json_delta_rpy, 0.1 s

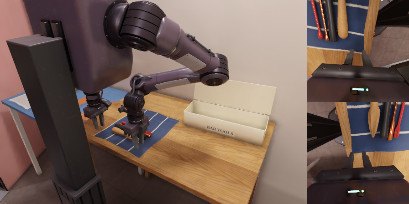R 163 -70 57, 0 0 -100, 100 3 0, 26. L 154 185 59, 0 0 -100, -100 -4 0, 26. Base. Camera -359 -604 659, 68 56 -48, 62 -78 -5

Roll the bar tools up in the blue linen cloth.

{"right": {"position": {"x": -0.2, "y": 0.3, "z": 0.1}}}
